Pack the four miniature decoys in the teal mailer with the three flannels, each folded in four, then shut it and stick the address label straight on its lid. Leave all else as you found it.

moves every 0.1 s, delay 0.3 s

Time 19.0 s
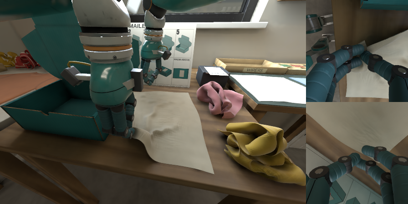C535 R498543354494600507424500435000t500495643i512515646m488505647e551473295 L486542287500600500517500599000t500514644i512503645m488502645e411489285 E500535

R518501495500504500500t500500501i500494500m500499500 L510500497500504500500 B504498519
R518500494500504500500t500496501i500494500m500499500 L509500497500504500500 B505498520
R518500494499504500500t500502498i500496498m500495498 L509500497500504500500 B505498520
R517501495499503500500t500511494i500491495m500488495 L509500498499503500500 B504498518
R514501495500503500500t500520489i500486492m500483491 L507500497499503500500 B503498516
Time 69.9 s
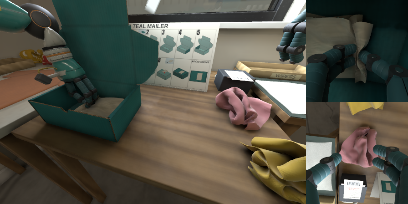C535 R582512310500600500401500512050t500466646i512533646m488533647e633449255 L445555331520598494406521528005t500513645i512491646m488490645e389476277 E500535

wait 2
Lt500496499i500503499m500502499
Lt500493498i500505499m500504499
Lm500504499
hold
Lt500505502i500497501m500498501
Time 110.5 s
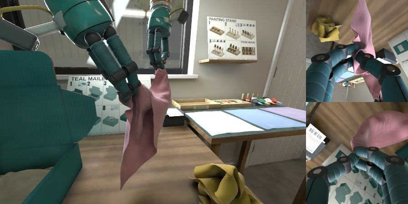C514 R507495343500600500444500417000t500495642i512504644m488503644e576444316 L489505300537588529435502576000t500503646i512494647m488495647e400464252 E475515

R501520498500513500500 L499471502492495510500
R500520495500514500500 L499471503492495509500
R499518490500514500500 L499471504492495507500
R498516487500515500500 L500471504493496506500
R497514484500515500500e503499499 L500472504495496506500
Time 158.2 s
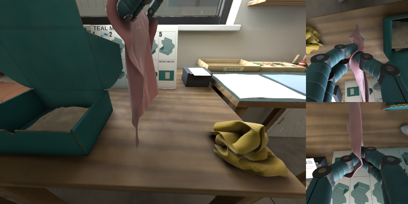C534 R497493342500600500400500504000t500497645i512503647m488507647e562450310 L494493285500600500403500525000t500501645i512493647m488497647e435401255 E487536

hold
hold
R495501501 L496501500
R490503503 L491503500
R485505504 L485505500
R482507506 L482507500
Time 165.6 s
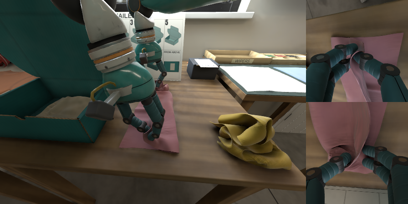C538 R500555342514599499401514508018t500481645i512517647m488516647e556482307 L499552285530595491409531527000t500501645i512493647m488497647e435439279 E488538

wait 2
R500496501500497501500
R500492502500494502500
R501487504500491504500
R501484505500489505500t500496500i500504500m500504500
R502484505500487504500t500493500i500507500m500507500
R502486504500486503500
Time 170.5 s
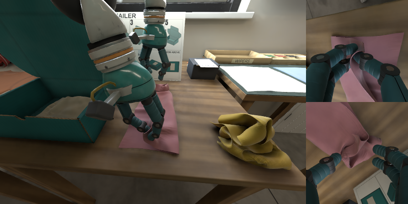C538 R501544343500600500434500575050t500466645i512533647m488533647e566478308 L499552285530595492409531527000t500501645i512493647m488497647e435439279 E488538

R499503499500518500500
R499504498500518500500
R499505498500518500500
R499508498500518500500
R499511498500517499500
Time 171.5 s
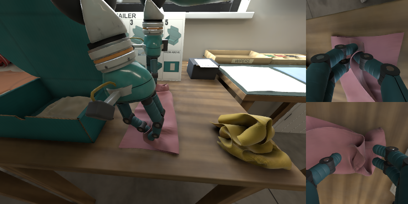C538 R500551341500600500494500600050t500466645i512533647m488533647e566484307 L499552285530595492409531527000t500501645i512493647m488497647e435439279 E488538

R501507500
R500503500
R500501500
hold
hold
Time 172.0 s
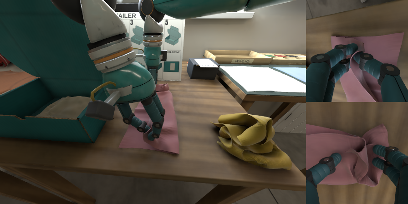C538 R500557341500600500499500600050t500466645i512533647m488533647e565487306 L499552285530595492409531527000t500501645i512493647m488497647e435439279 E488538

R499500500t500508500i500492500m500492500
R498500501t500512500i500488500m500488500
R497500501t500512500i500488500m500488500
R497500501t500512500i500488500m500488500
R497500501t500505499i500496499m500496499
R497499501t500514495i500489497m500489497
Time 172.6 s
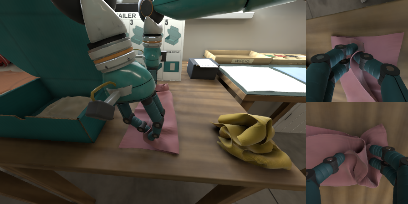C538 R500558341500600500499500600035t500474646i512525647m488525647e564487306 L499552285530595492409531527000t500501645i512493647m488497647e435439279 E488538

Rt500521491i500483494m500484494
R499500501t500520491i500483494m500484494
Rt500513494m500488496
Rt500507498i500494499m500493499
R500500501t500504500i500497500m500496500
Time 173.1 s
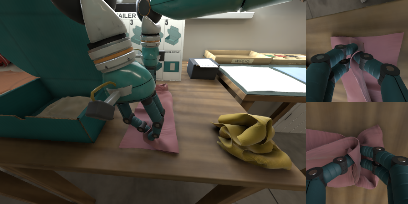C538 R498558341500600500499500600000t500493641i512509643m488509643e563487306 L499552285530595492409531527000t500502645i512493647m488497647e435439279 E488538

Rt500502500i500499500m500498500
R500500501t500501501i500499500m500499500
Rt500500501i500501501m500500501
R500500501t500499501i500502501m500501501
Rt500499501i500502501
Rt500499501m500501501
Ri500501501m500502501
Rt500499500i500501501
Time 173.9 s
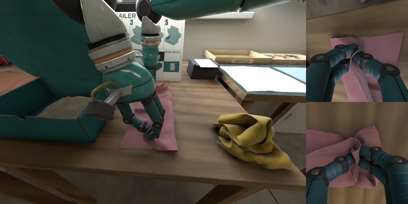C538 R498558342500600500499500600002t500490644i512509645m488509645e562487306 L499552285530595492409531527000t500501645i512493647m488497647e435439279 E488538

Rm500501500
R500499501
R500497501t500499500i500501500m500501500
R500494501t500498500i500502500m500502500
R501492502
R501491503
R501491503
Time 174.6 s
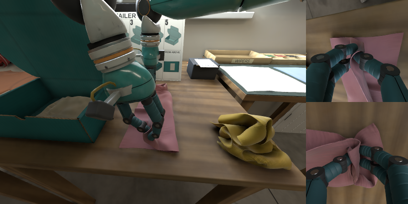C538 R498557342500600500499500600006t500488645i512511646m488511646e562487306 L499552285530595491409531527000t500501645i512493647m488497647e435439279 E488538

R501492502
R502492502
R501494502t500501500
R500496501
R500498501
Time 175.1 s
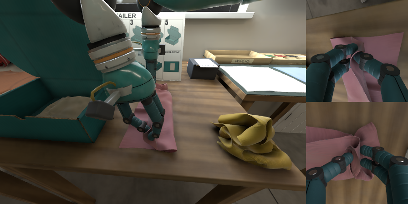C538 R499553343500600500499500600010t500485645i512513646m488512646e563484307 L499552285530595492409531527000t500501645i512493647m488497647e435439279 E488538

Rt500505498i500497499m500497499
Rt500506498i500496499m500496499
R500500500
hold
hold
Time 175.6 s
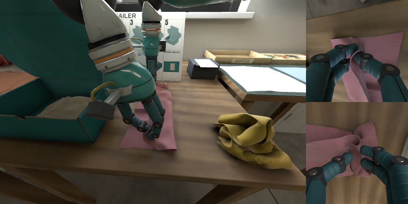C538 R499551344500600500499500600011t500485645i512512646m488512646e563483307 L499552285530595492409531527000t500502645i512493647m488497647e435439279 E488538

R500500500t500503499
R500498498501501500500t500507497i500497499m500497499
R499497496501503500500t500514494i500492497m500492497
R498496493500505500500t500517491i500489495m500489495
R498495490500505500500t500515493
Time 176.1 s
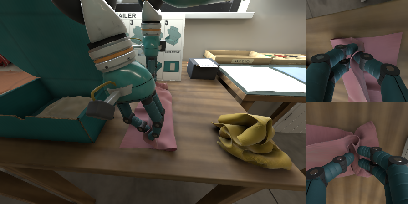C538 R499551344500600500499500600005t500487645i512509645m488509645e563483307 L499552285530595492409531527000t500502645i512493647m488497647e435439279 E488538

R499497489500504500500t500512495i500492497m500495498
R499500489500503500500t500510496i500493498m500498500
R499505493t500508496i500493498
R499508499t500507497i500493498m500499500
R499509505499500500500t500505498i500495499m500500501
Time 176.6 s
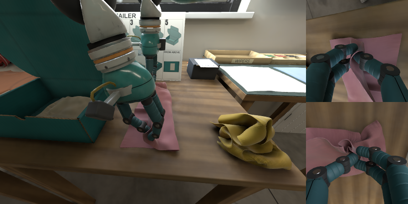C538 R498549339500600500507500600000t500493643i512507644m488502642e565483307 L499552285530595491409531527000t500501645i512493647m488497647e435439279 E488538

R499508509t500504499i500496500m500501501
R500507510t500503499i500497500m500502501
R500507510t500501500i500498500m500502501
R500508510i500499500
R500508510t500501500m500502501
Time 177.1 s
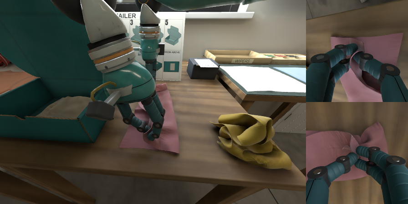C538 R498553341500600500508500600000t500493644i512506645m488503644e564485306 L499552285530595492409531527000t500501645i512493647m488497647e435439279 E488538

R500508510t500500501i500500501m500502501
R500508510
R500507509
R500506508
R499505506m500500501
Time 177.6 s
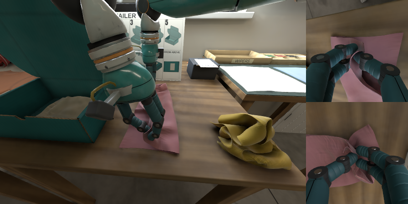C538 R498557346500600499508501600000t500492645i512507646m488505645e560487306 L499552285530595492409531527000t500501645i512493647m488497647e435439279 E488538

R500504504501500500500
R500502503
hold
Ri500498499
R500500500
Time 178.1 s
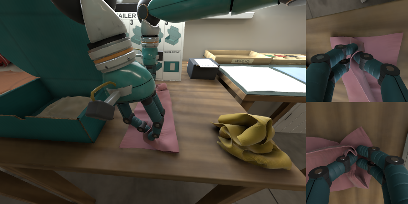C538 R498559349500600500508500600000t500492645i512507647m488506646e557488306 L499552285530595492409531527000t500501645i512493647m488497647e435439279 E488538

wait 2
R500501503
R501501507t500505498i500495498m500496498
R501500511t500512494i500490496m500491496
R500501513t500519489i500484492m500485492
R500501514t500521488i500482491m500486493
R501500515
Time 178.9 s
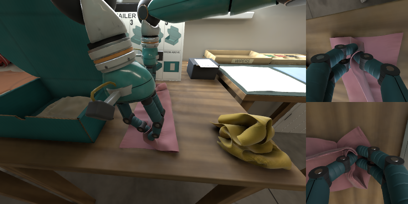C538 R498560351500600500508500600000t500492645i512507647m488505646e556488306 L499552285530595492409531527000t500501645i512493647m488497647e435439280 E488538

R501500515
R501500515
R502500513 L500501495499501500500
R502499510
Ri500488494
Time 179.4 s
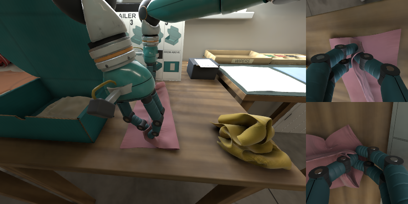C538 R498560357500600499507501600000t500493645i512506647m488499643e550487305 L499552286530595492409531527000t500502645i512493647m488497647e435439280 E488538

hold
hold
hold
hold
L505500500501502502500
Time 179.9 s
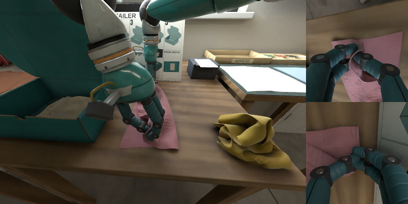C538 R499560360500600500508500600000t500496643i512501645m488500644e546487305 L499552285530595491409531527000t500502645i512493647m488497647e435439280 E488538

L509501500501503503500
L514502499502505505500
L516503499502506506500
L517503499502506506500
L514503499502506505500
L511502499502504504500
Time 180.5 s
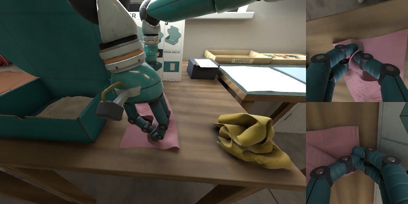C538 R499560360500600500508500600000t500496643i512501645m488500644e547487305 L502553285525596491409526532000t500501645i512493647m488497647e441438280 E488538

L507501500501503502500
L504500500
L501500500
hold
hold
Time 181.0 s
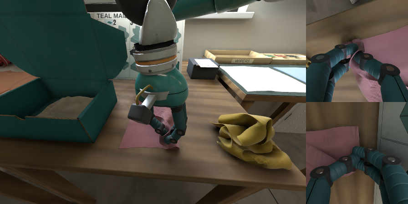C538 R499560360500600500508500600000t500496643i512501645m488500644e546487305 L508554284516598493410518541000t500501645i512493647m488497647e452439280 E488538

L500500500500500501500t500482489i500516492m500514492
Lt500499496i500502496m500500497
Lt500514499i500487499m500485500
Lt500520500i500482500m500479500
Lt500525502i500481501m500477501
Li500488500m500486500
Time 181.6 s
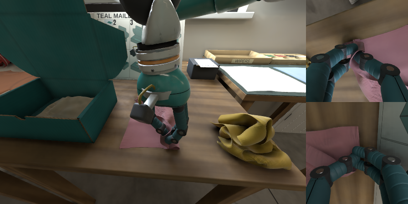C538 R499560360500600500508500600000t500496643i512501645m488500644e547487305 L509554284515599493410517541000t500502645i512493647m488497646e453439280 E488538

Lt500508501i500496500m500494500
Lm500499500
hold
hold
hold
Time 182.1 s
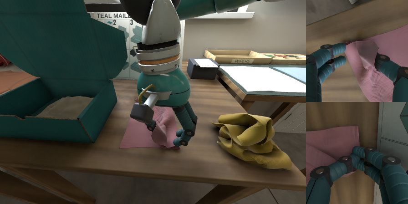C538 R499560360500600500508500600000t500496643i512501645m488500644e547487305 L509554284515599493410517541035t500527646i512475647m488474646e453439280 E488538

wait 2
R500498500t500517490 L499496500501503501500
R499495500t500511494i500494496m500495497 L498491500502507502500
R498492499t500498499i500505500m500506501 L497485500502512503500
R498491498t500490502i500512502m500513503 L495483500502514504500
R498492498t500489502i500512502m500513503 L494485501502515503500
R497494498t500493502i500508502m500508502e501494501 L493490501502516503500
R497497497t500489501i500511501m500511501 L492494502502516502500
